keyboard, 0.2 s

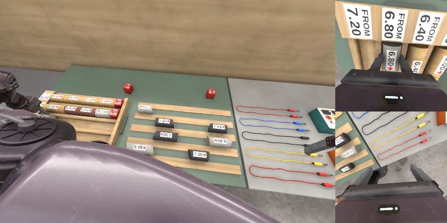R 488 396 89, 0 100 0, 90 0 -44, 110. L -674 606 351, 0 100 0, 12 0 99, 47. Base. Head 26 57. Camera 653, 0 84 54, 100 0 0

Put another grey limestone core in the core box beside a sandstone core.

L> a1 f2 x17
